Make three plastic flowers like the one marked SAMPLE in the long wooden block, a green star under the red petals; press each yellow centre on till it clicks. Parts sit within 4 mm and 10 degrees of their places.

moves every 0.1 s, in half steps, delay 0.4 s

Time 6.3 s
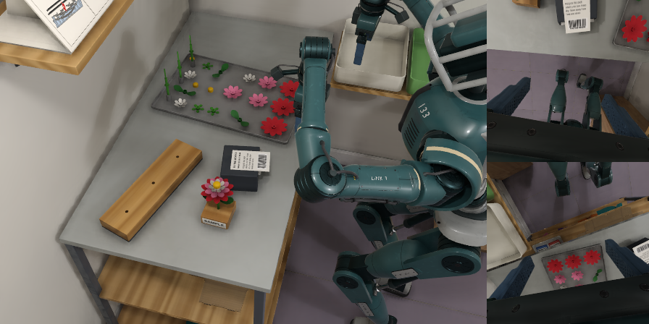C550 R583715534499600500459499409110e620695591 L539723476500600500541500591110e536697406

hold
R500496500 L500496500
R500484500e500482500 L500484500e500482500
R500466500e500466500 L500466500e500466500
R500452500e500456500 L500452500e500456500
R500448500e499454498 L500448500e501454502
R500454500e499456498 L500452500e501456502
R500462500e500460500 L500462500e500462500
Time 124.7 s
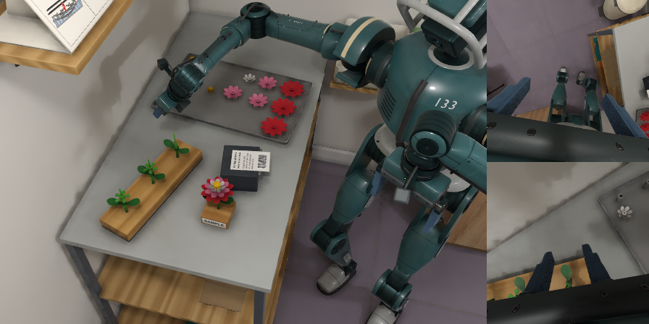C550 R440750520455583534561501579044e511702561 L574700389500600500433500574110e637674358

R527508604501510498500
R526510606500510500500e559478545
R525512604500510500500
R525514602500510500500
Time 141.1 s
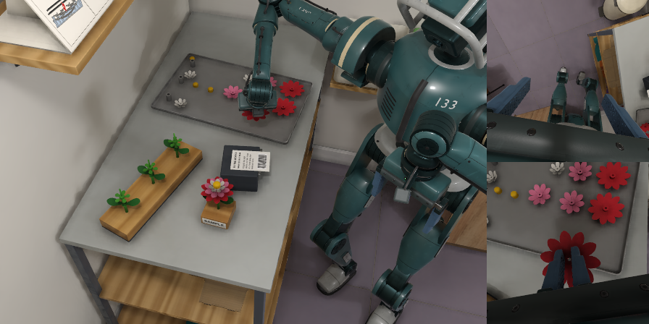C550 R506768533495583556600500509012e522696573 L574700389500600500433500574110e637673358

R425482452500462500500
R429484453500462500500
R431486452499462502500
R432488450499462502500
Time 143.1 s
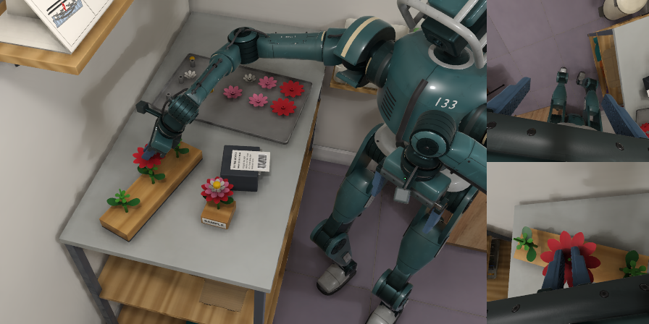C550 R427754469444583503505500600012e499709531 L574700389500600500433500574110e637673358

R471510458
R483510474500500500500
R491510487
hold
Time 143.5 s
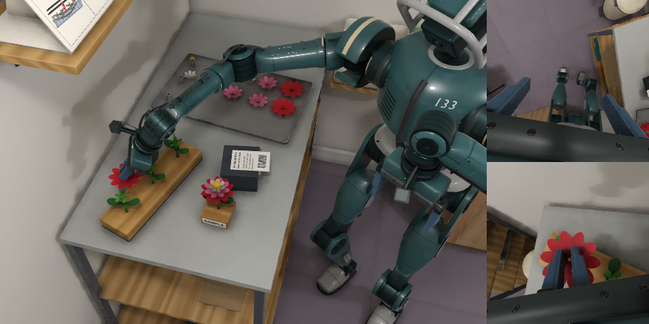C550 R417755455444583495492501600012e497710517 L574700389500600500433500574110e637673358

hold
hold
hold
R500502500
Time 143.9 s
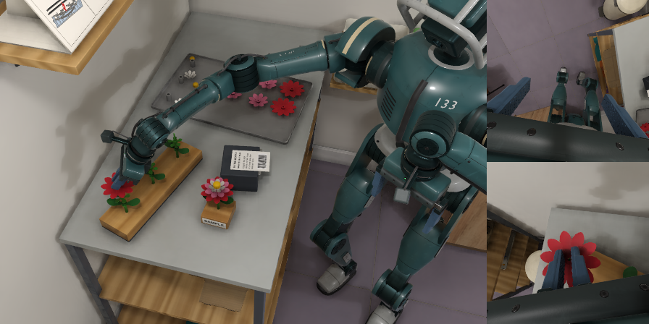C550 R413757450444583495491501600012e498710507 L574700389500600500433500574110e637673358

R501504498
R501506498
R500508500
R498510499
R498510499
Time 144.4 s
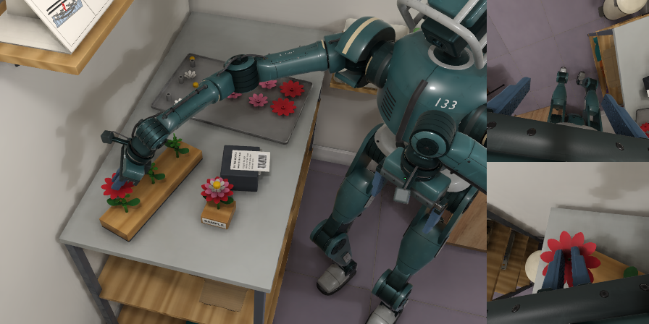C550 R413757450444583495491501600012e498711507 L574700389500600500433500574110e637673358

R500510500
R502510501
R500510500
R500510500
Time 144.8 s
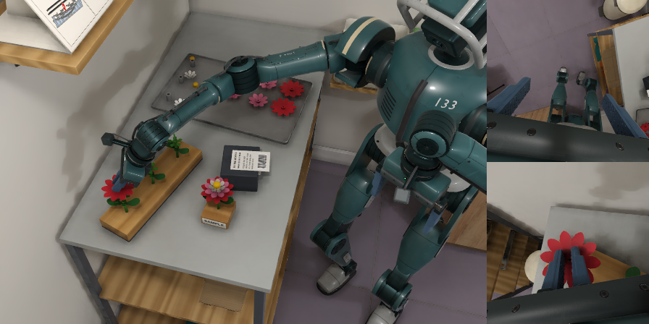C550 R413759450444583495491501600012e498711506 L574700389500600500433500574110e637674358

R500512500
R500512500
R500510500
R501510498
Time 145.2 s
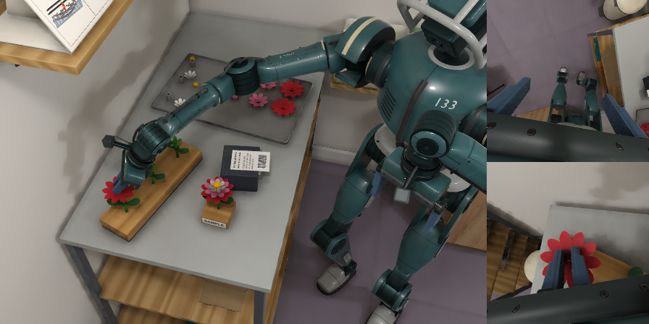C550 R413761450444583495491501600012e498712506 L574700389500600500433500574110e637673358

R501510498
R500510500
R500510500
R500510500
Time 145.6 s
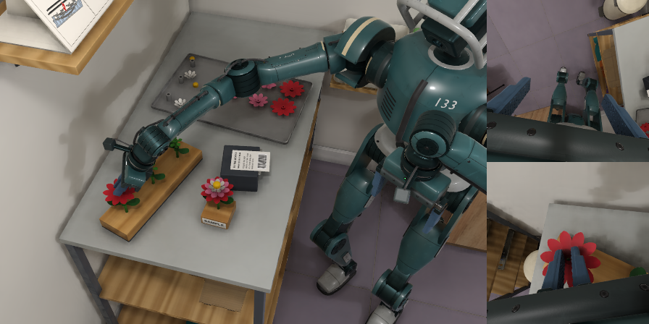C550 R413763450444583495491501600012e498713506 L574700389500600500433500574110e637673358

hold
hold
hold
hold
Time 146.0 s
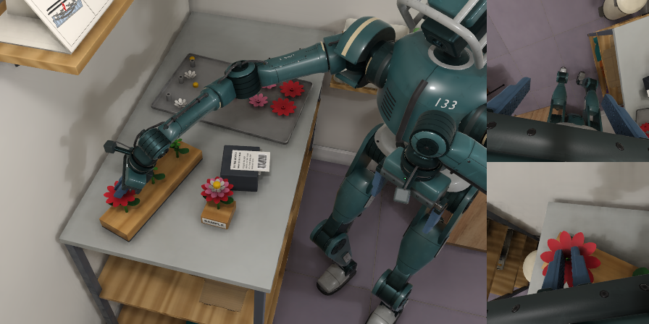C550 R413766450444583495491501600012e499714505 L574700389500600500433500574110e637673358

R500504500
hold
hold
R499502502
R499500502500500500515
R500500500500500500509
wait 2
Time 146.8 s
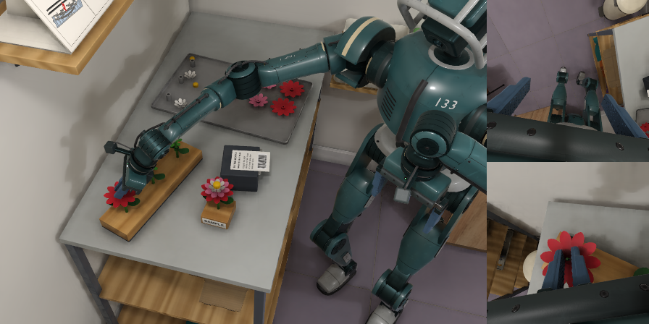C550 R413766450444583494491501600012e499714505 L574700389500600500433500574110e637673358

R500496500
R500484500
R504470501
R528460504
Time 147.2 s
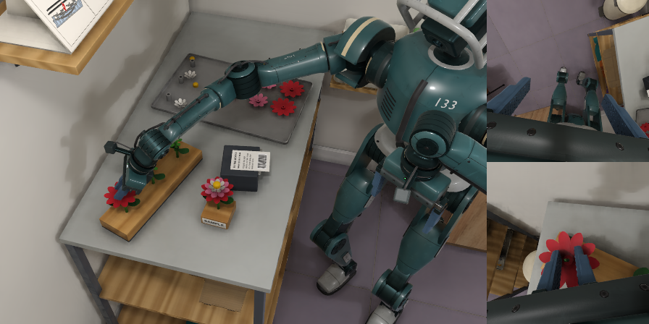C550 R413766450444583495491501600021e499714505 L574700389500600500433500574110e637674358

R554460514500500500525
R572470539
R578482559501502498500e505488606
R578494572501510498500e513488602
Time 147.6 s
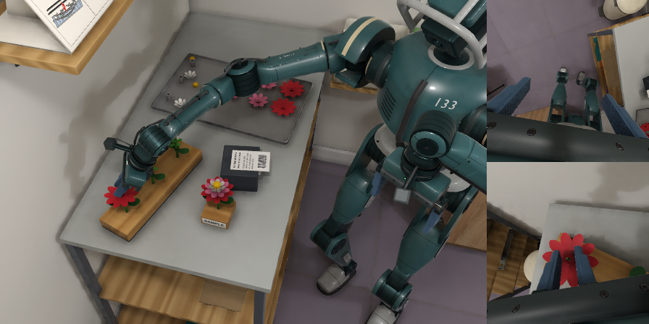C550 R416760450444582494491501600021e498713509 L574700388500600500433500574110e637673358

R577502576501518498500e517490589
R576508580501526498500
R576510582501532498500
R572510578501534498500
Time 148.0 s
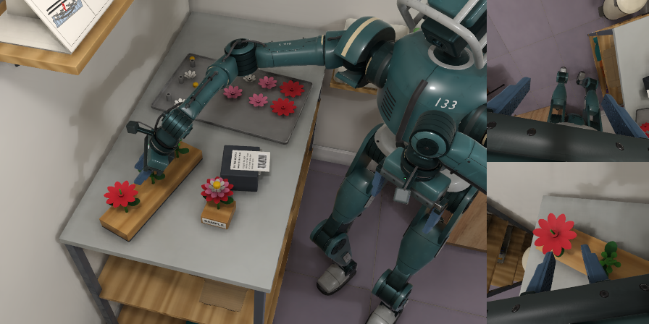C550 R429755459443582495492501600045e498711525 L574700389500600500433500574110e637674358

R568510573501536498500
R564510570500538500500
R562510565500538500500
R559510562501536498500
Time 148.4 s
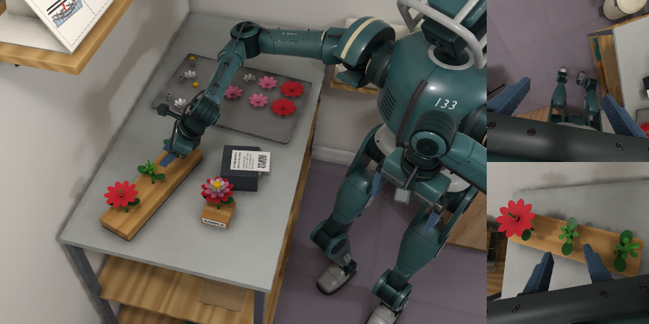C550 R445756476443582506512501599046e502709542 L574700389500600500433500574110e637674358

R555510561501536498500
R555510559501536498500
R556510557502538499500
R555508554502538499500
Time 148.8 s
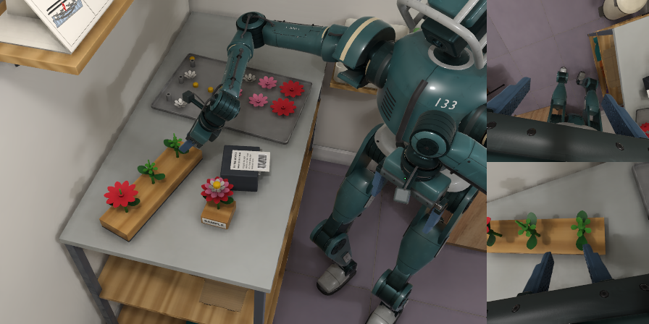C550 R459758490447582520537502593046e506708552 L574700389500600500433500574110e637674358

R553510554500536500500
R553510554500536500500
R553510552501536498500
R553510552501536498500
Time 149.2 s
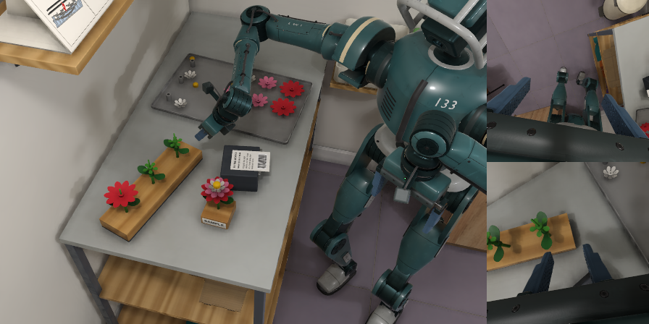C550 R472761504456583535563501577046e510706559 L574700389500600500433500574110e637674358

R553510552500536500500
R553510552502536501500
R553512552501536498500
R555512552501536498500
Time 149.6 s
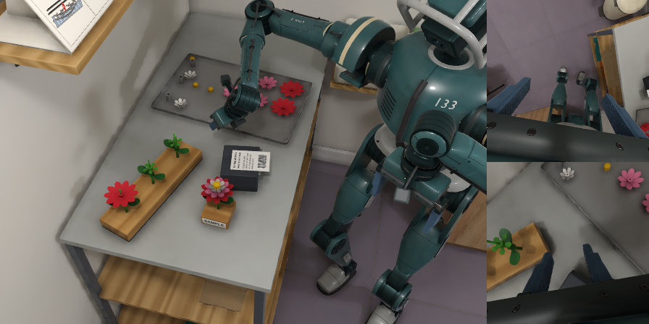C550 R482763514465583544579501561046e513705563 L574700389500600500433500574110e637674358

R555512552500536500500
R557514553500536500500
R559514553500536500500
R562516557500536500500
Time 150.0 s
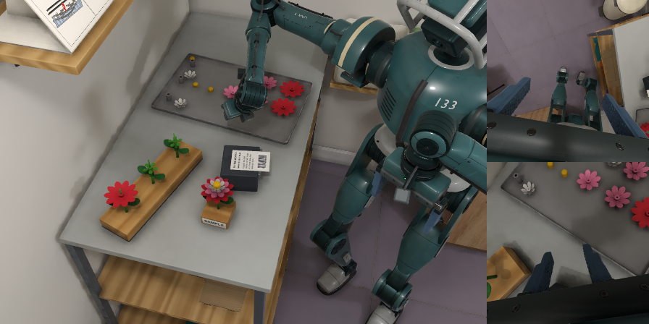C550 R495765527480583552594501535046e519700569 L574700389500600500433500574110e637674358

R564518559500536500500e539468529
R567522560501536498500e542470527
R569524563500536500500
R574530566500534500500
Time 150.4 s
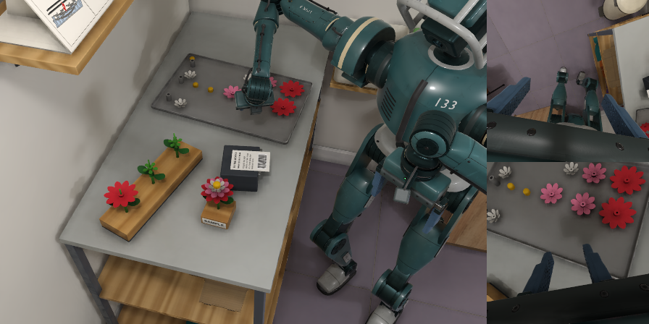C550 R506768537492583556599501512046e524695574 L574700389500600500433500574110e637674358

R572532566500530500500
R565538560501522498500
R553540547500516500500
R536538532
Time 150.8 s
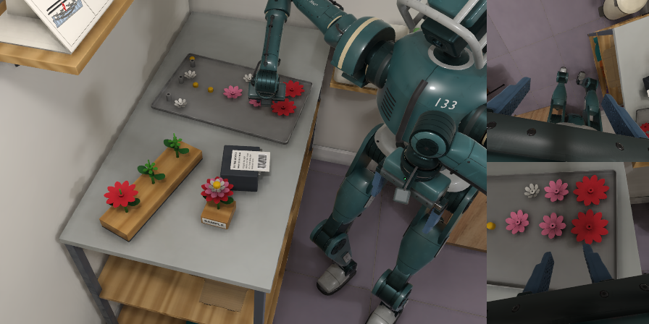C550 R522774552509583556598501482046e535685581 L574700389500600500433500574110e637674358

R523532522
R511524512
R505516504
R500508500
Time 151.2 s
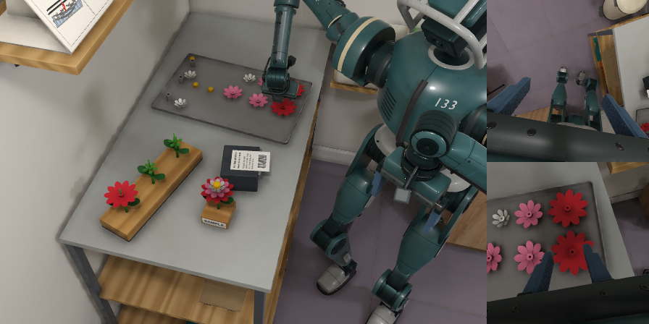C550 R534783562516583554595501470046e538681581 L574700389500600500433500574110e637674358

hold
hold
hold
R500500500
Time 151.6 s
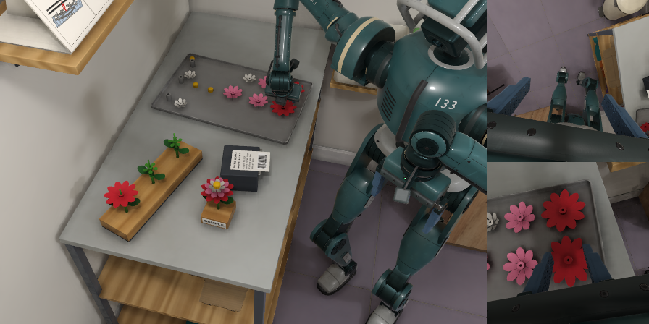C550 R535787564516583554595501470046e536682581 L574700389500600500433500574110e637674358

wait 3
R496514501500500500474
R493530502
R493534502
R497528503
R499518502
R500510500
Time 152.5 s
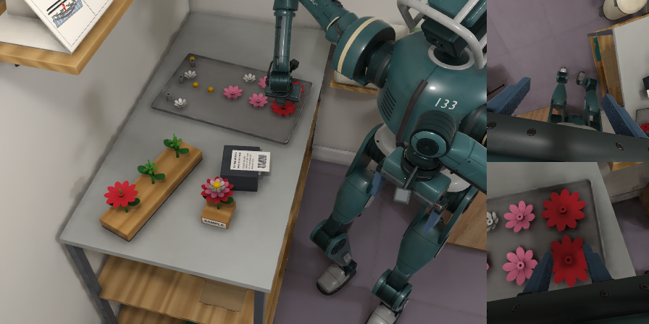C550 R535788564516583554595501470046e535683580 L574700389500600500433500574110e637674358

R498504499
hold
hold
R500500500500500500480
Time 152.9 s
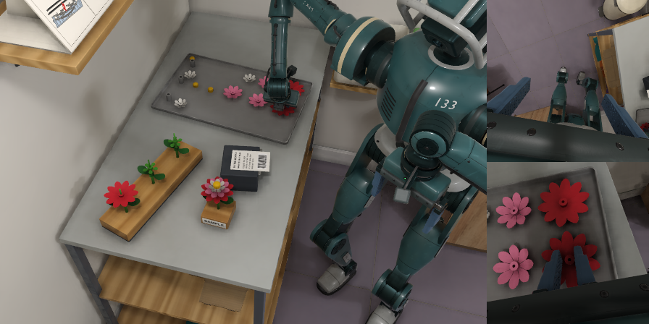C550 R534794564516583554595501470020e531687579 L574700389500600500433500574110e637674358

hold
hold
hold
hold
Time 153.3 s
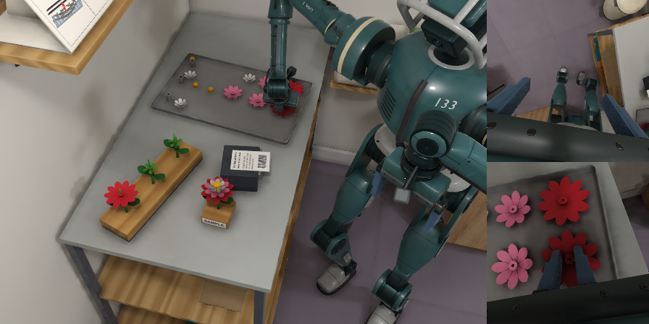C550 R534794564516583554595501470020e531687579 L574700389500600500433500574110e637674358

hold
R500486500e514494508
R500470500
R495454496500498500500
R487440494500496500500
R467426486500490500500
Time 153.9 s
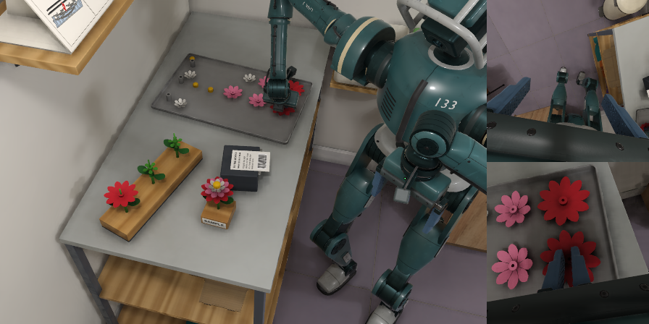C550 R534794564516583554595501470012e531687579 L574700389500600500433500574110e637674358

R448420478501484498500
R432428469501478498500
R419440463500474500500e498512501
R413450457500472500500e480528496
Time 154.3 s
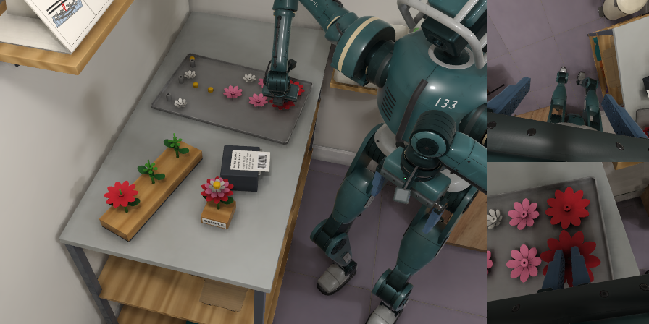C550 R533785564515583554596501472012e537682582 L574700389500600500433500574110e637673358

R410458452500470500500
R407464447500468500500
R407470442500466500500
R407476440502464501500
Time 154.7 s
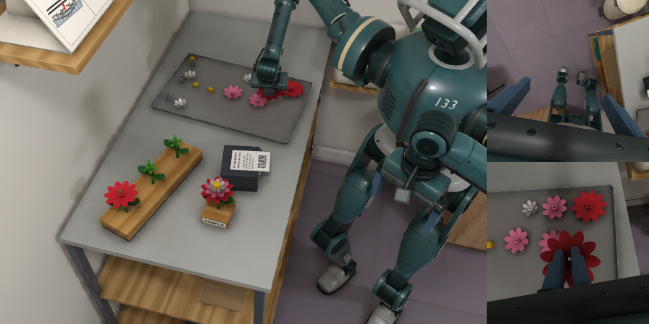C550 R519769558507583556599500487012e541679583 L574700389500600500433500574110e637673358

R408480439501464502500
R411482435499464502500
R413482434499464502500
R414486432500464500500
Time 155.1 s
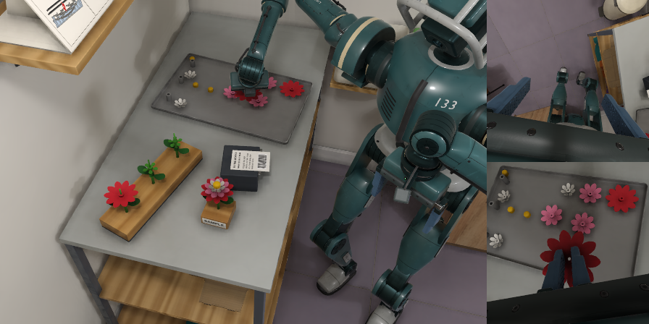C550 R500761546495583556600500510012e532687579 L574700389500600500433500574110e637673358

R415488430500464500500
R416490426499464502500
R416492424499464502500e459530448
R419494423499464502500
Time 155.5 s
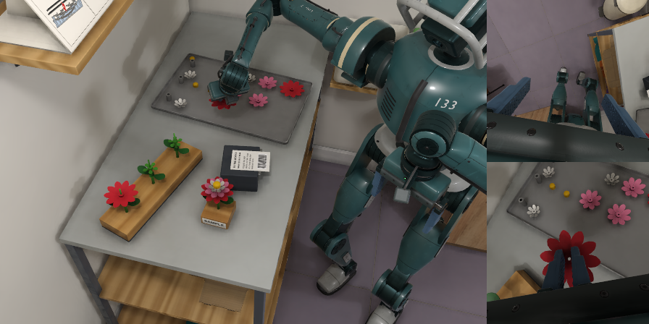C550 R481757533480583553594500535012e521696572 L574700389500600500433500574110e637673358

R420492419499466502500
R423496418499470502500
R425498417499472502500
R428500413499474502500
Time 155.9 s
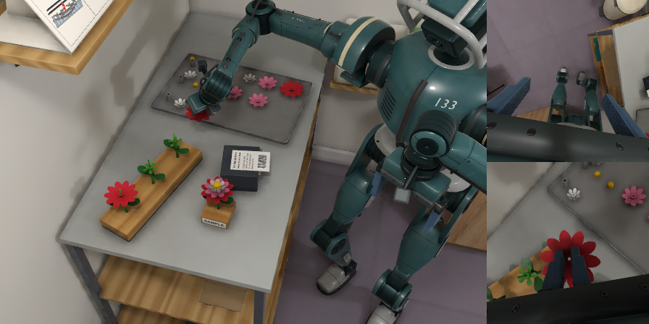C550 R463754517467583546581500558012e512705561 L574700389500600500433500574110e637673358

R432502415499476502500
R440504421499480502500
R450506430499486502500
R462510447
